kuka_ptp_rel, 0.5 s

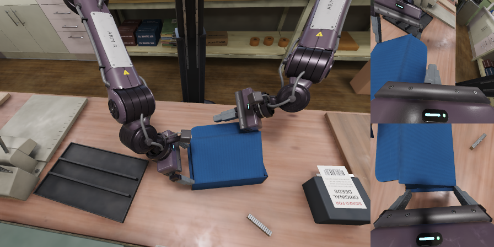R joints 80 15 -126 40 -34 44 48, 637 -116 880, -1 49 -87, 100 -1 -2, 110. L joints 81 23 -116 62 -26 54 66, 537 -1 951, -27 -78 -57, -94 8 34, 0. Torso joints 831. Base. Camera 869 -117 1390, -60 2 -80, 12 99 -7

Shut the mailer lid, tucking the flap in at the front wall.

R: PTP_REL {A1 -2.42, A2 -2.09, A3 -0.71, A4 -4.33, A5 0.92, A6 1.53, A7 -0.29}
L: PTP_REL {A1 -0.28, A2 -0.71, A3 -0.10, A4 -1.40, A5 0.05, A6 0.58, A7 0.13}
L: GRIP(0.2)
SET_base({forward -0.1, left -0.1, turn_left -0.04})
